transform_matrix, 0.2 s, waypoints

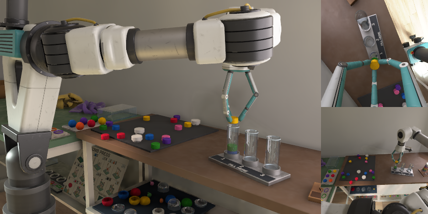R 536 -314 139, -1 1 -100, -60 80 1, 27, tips 0 -19 199, 17 10 200, -18 10 199. Base. Camera -293 -916 388, 64 73 -21, 75 -66 0
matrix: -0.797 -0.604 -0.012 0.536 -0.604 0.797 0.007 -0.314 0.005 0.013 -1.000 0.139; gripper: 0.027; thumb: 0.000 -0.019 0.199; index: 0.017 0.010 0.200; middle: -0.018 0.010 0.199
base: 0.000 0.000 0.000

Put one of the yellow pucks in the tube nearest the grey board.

matrix: -0.797 -0.604 -0.018 0.535 -0.604 0.797 0.019 -0.315 0.003 0.026 -1.000 0.131; gripper: 0.012; thumb: 0.000 -0.014 0.198; index: 0.010 0.007 0.198; middle: -0.010 0.006 0.197
